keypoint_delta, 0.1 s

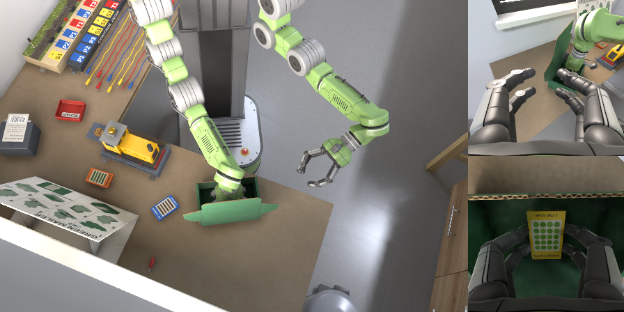R 7 1433 413, 0 100 -4, 99 0 13, 50, tips 18 -32 146, 18 34 146, -18 33 146, -18 -33 146. L 246 1189 423, -73 47 -50, -57 0 82, 34, tips 19 25 147, 18 -25 146, -18 -25 147, -18 25 146. Base. Camera 2281, 2 92 38, 100 -2 0

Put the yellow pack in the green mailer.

R499511499515500504486499499t500511497i500482496m500483496r500515497 L500500500503500497498500504i500500500m500500500r500499500 B500500500
